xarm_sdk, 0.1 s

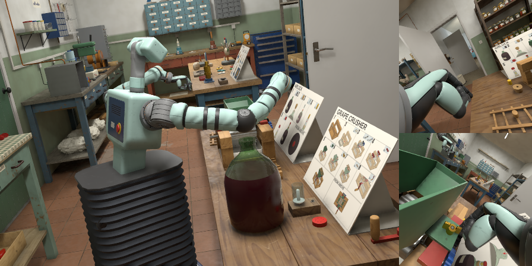R 611 -179 941, -17 27 -95, 42 89 18, 0, tips 18 37 68, 14 45 106, 5 37 63. L 485 314 1028, 31 -40 -86, -92 8 -37, 0, tips 18 -37 67, 15 -39 104, 5 -37 62. Base. Camera -462 -1693 1409, 42 87 -27, 87 -47 -15
right.set_servo_cartesian([611.3, -179.3, 940.5, 169.5, -15.1, 157.7])
right.set_gripper_position(0)
right.move_thumb(17.9, 37.1, 67.7)
right.move_index(13.6, 45.4, 106.1)
right.move_middle(4.9, 36.9, 62.5)
left.set_servo_cartesian([485.4, 313.9, 1028.2, -156.5, -20.3, -103.5])
left.set_gripper_position(0)
left.move_thumb(18.0, -36.9, 67.5)
left.move_index(14.6, -39.4, 104.4)
left.move_middle(5.2, -36.8, 62.5)
base.move(0.0, 0.0, 0.0)

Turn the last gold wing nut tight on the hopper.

right.set_servo_cartesian([605.7, -191.5, 939.9, 169.5, -15.0, 157.6])
right.move_thumb(17.5, 37.4, 67.5)
right.move_index(13.6, 44.3, 105.8)
right.move_middle(4.9, 36.9, 62.4)
left.set_servo_cartesian([484.9, 313.7, 1028.4, -156.5, -20.3, -103.5])
left.move_thumb(18.0, -37.0, 67.5)
left.move_index(14.3, -40.1, 104.9)
left.move_middle(5.2, -36.8, 62.4)
base.move(0.1, -0.1, 0.0)
